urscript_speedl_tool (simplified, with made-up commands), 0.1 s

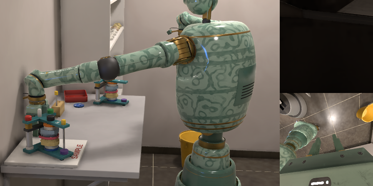R 259 445 2355, 0 100 -2, 16 2 99, 40. L -390 619 1555, 0 100 0, 17 0 99, 47. Base. Camera 1486, 1 28 96, 100 -3 0

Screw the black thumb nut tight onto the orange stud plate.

right: speedl(in_tool([0.000, 0.000, 0.000, 0.00, 0.00, 0.00]), a=5)
right: rq_move(162)
left: speedl(in_tool([0.001, -0.002, 0.004, 0.00, -0.01, -0.04]), a=5)
left: rq_move(145)
set_base([0.000, 0.000, 0.00])
